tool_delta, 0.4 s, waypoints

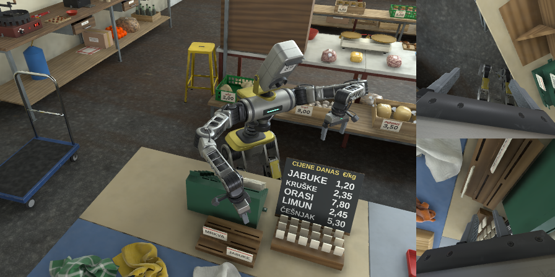R 140 1038 882, 27 96 4, -34 6 94, 32. L 607 938 1314, 0 100 0, -90 0 -44, 110. Base. Camera 1235, 0 59 81, 100 0 0

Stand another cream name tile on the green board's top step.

R556456585524497570500 L500500500 B500500500
